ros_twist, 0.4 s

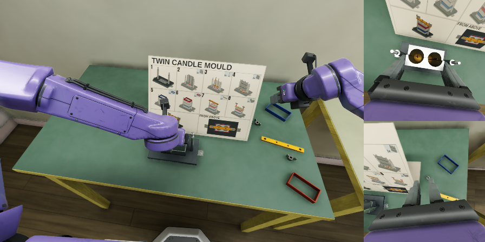R 560 -298 1054, 52 7 -85, 14 -99 0, 24. L 436 57 972, 46 -4 -89, -9 -100 0, 88. Base. Camera 124 4 1494, 59 4 -80, 6 -100 0

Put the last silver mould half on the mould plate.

right_twist: {linear: {x: 0.000, y: 0.000, z: 0.000}, angular: {x: 0.00, y: 0.00, z: 0.00}}
right_gripper: {position: 0.024}
left_twist: {linear: {x: 0.000, y: 0.000, z: -0.015}, angular: {x: 0.00, y: 0.01, z: 0.00}}
left_gripper: {position: 0.078}
cmd_vel: {linear: {x: 0.000, y: 0.000}, angular: {z: 0.000}}
